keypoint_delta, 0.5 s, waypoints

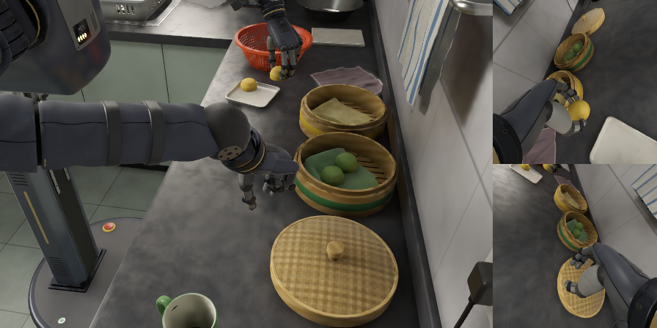R 28 496 527, 0 100 0, 67 0 74, 33, tips 15 23 124, 24 70 125, 7 71 125, -10 40 66, -21 39 60. L 92 523 1054, 0 100 0, -50 0 87, 40, tips 16 -18 124, 23 -73 125, 6 -74 125, -10 -41 61, -21 -40 55. Base. Camera 648, 0 63 78, 100 0 0

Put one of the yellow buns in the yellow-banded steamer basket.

R500500500497500497503500503t500500500i500500500m500500500l500500500 L640512412503500484499500517t500493499i500503499m500504499r500500500l500500500 B500500500
